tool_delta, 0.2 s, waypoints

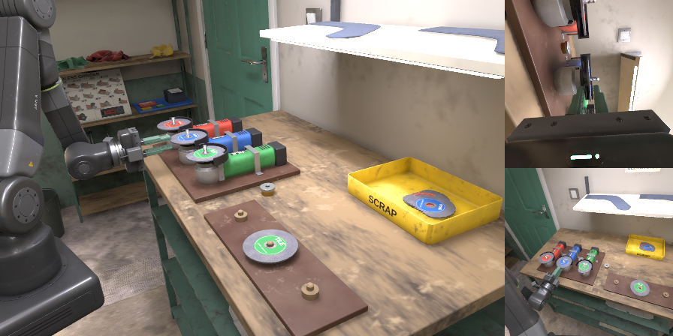R -264 380 1034, 90 0 44, -1 -100 0, 16. Base. Camera 474, -3 42 91, 100 7 0

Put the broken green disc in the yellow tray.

R492509476500500500500 B500500500
